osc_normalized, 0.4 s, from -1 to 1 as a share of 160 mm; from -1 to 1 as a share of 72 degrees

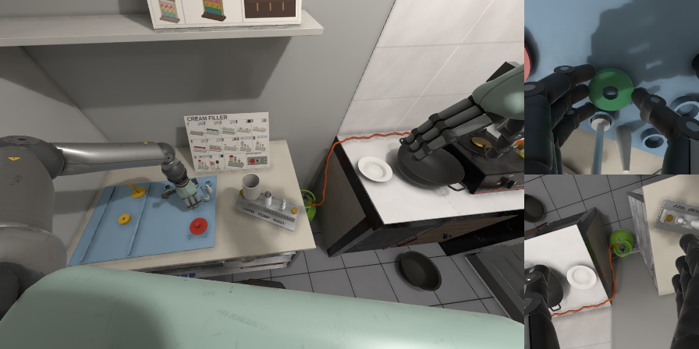R 410 -342 1360, 0 0 -100, 0 100 0, 126, tips 0 -75 145, 23 74 147, 0 74 147, -23 74 147. L 498 374 863, 0 -1 -100, 80 60 -1, 43, tips 0 30 145, 23 -24 146, 0 -31 147, -23 -23 146. Base. Camera 129 8 1603, 60 6 -80, 10 -99 0

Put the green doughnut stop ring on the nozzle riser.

[-0.002, 0.001, 0.001, 0.000, 0.000, 0.000, -1.00, 0.000, 0.000, 0.000, 0.000, 0.000, 0.000, 0.000, 0.000, 0.000, 0.000, 0.000, 0.000, 0.000, 0.000, 0.476, 0.000, 0.000, 0.000, 0.56, 0.000, 0.000, 0.000, 0.000, 0.000, 0.000, 0.000, 0.008, 0.001, 0.000, 0.000, 0.000, 0.000, 0.000, 0.000]
